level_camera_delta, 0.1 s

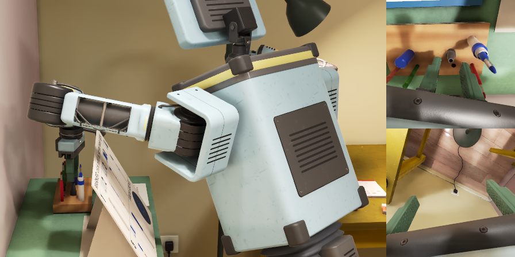R 163 587 2184, 1 100 0, -66 0 -75, 110. L -339 670 1727, 0 100 0, -12 0 -99, 32. Base. Camera 762, 1 29 96, 100 -3 0

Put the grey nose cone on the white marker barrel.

R500500500 L500506499500500500500 B500500500
